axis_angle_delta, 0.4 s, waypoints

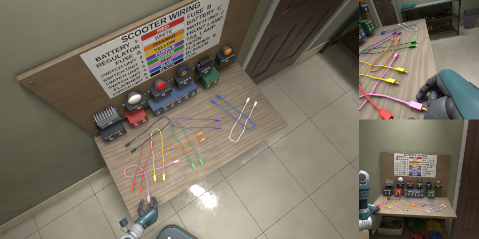R 321 -295 14, 50 -51 -69, -72 -70 -1, 21, tips 15 20 124, 16 69 125, 6 44 71, -10 41 65, -22 39 57. Base. Camera 193 -386 1127, 17 -29 -94, -86 -50 0

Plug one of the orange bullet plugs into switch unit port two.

position: -0.1 -0.1 1.6; gripper: 1.6; thumb: 0.0 0.5 0.0; index: -0.1 -0.1 0.0; middle: 0.0 0.0 0.3; ring: 0.0 0.0 0.0; little: 0.0 0.0 0.2
base: 0.0 0.0 0.0
